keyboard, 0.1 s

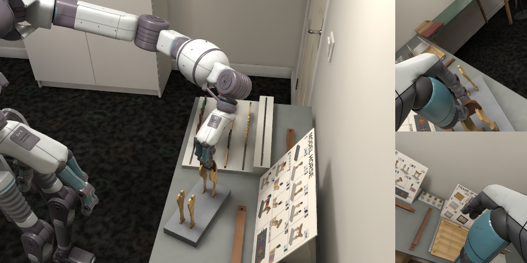R -279 620 551, 1 100 0, 95 0 -30, 119, tips 21 -14 152, 30 130 154, 6 130 155. L 16 968 996, -3 100 -3, 50 4 87, 0, tips 21 -47 152, 33 -67 155, 8 -67 154. Base. Camera 1152, -1 65 76, 100 2 0

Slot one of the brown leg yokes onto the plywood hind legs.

L> f2
